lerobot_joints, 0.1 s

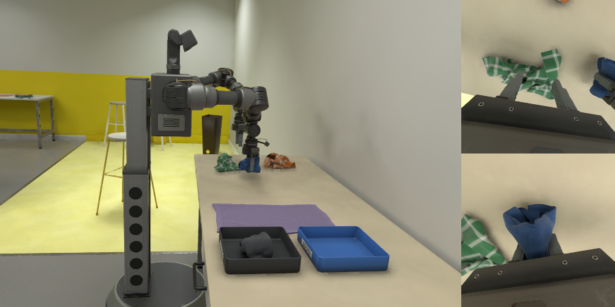R joints 91 -15 -116 78 -64 6 -9, 462 82 876, 0 1 -100, 22 -97 -1, 29. L joints 106 43 -118 125 -69 0 -6, 432 290 967, 0 0 -100, 9 -100 0, 60. Torso joints 781. Base. Camera 56 -1819 1385, 15 96 -22, 99 -14 5
{"right_j1.pos": 90.6, "right_j2.pos": -15.0, "right_j3.pos": -115.7, "right_j4.pos": 78.0, "right_j5.pos": -63.9, "right_j6.pos": 5.7, "right_j7.pos": -8.7, "right_grip.pos": 26, "left_j1.pos": 106.3, "left_j2.pos": 42.6, "left_j3.pos": -118.4, "left_j4.pos": 124.6, "left_j5.pos": -69.2, "left_j6.pos": 0.3, "left_j7.pos": -5.9, "left_grip.pos": 54, "t1.pos": 780.8, "forward.pos": 0.0, "left.pos": 0.0, "turn_left.pos": 0.0}

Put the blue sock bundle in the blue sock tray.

{"right_j1.pos": 93.7, "right_j2.pos": -13.0, "right_j3.pos": -113.7, "right_j4.pos": 81.8, "right_j5.pos": -65.8, "right_j6.pos": 6.9, "right_j7.pos": -6.6, "right_grip.pos": 26, "left_j1.pos": 106.3, "left_j2.pos": 42.6, "left_j3.pos": -118.4, "left_j4.pos": 124.6, "left_j5.pos": -69.2, "left_j6.pos": 0.3, "left_j7.pos": -5.9, "left_grip.pos": 54, "t1.pos": 781.1, "forward.pos": 0.2, "left.pos": 0.0, "turn_left.pos": 0.0}
